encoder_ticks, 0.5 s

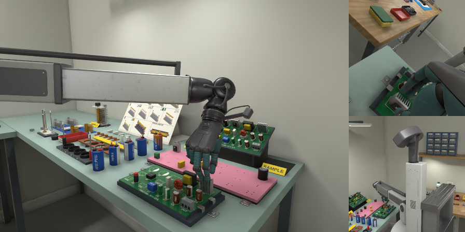R joints 30 86 289 -24 -109 134, 626 -422 61, 8 0 -100, -97 -22 -7, 27, tips 15 27 122, 24 69 123, 7 68 123, -9 30 75, -18 31 66. Torso joints 691. Base. Camera 204 -771 312, 64 74 -18, 76 -65 0
2388,3031,289,1780,802,3576,27,15,27,122,24,69,123,7,68,123,-9,30,75,-18,31,66,691,0,0,2048

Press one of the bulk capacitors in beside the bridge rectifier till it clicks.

2352,3037,297,1664,991,3199,40,15,20,122,24,74,123,7,75,123,-9,31,78,-18,33,71,691,0,0,2048
